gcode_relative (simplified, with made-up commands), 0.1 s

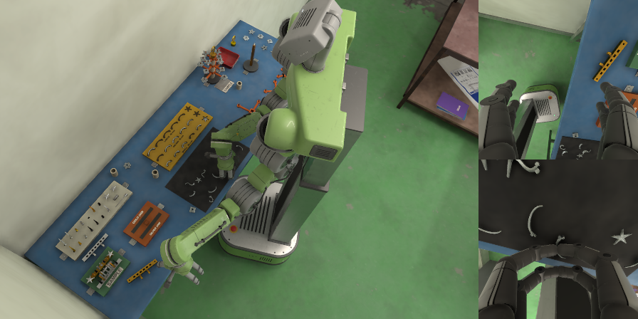R 218 59 9, -19 0 -98, 2 -100 0, 0, tips 18 -8 130, 18 6 131, -18 6 130, -18 -5 130. L 297 533 129, 0 0 -100, 98 -18 0, 126, tips 18 74 147, 18 -74 147, -18 -74 147, -18 74 147. Base. Camera 150 791 1505, 2 -47 -88, -97 -21 9

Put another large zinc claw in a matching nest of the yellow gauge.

T1 G91 G1 X7.6 Y-3.5 Z7.6 A-0.2 B0.0 C-2.7 S0.0
